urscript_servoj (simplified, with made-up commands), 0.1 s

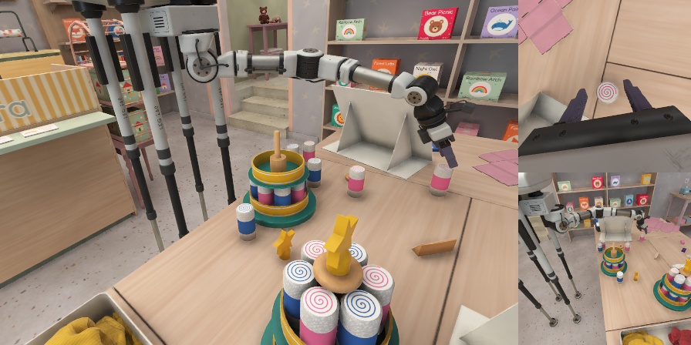R joints -44 88 100 53 105 57 -40, 979 257 886, 45 21 -87, 42 -91 0, 66. Torso joints 674. Base. Camera 1027 -643 1274, -58 66 -49, 77 63 -6
servoj([-0.7761, 1.5305, 1.7388, 0.9209, 1.8286, 0.9884, -0.7020])
rq_move(102)
set_torso([0.674])
set_base([0.000, 0.000, 0.0000])

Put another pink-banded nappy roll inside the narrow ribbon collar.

servoj([-0.7739, 1.5262, 1.7430, 0.9207, 1.8349, 0.9840, -0.7120])
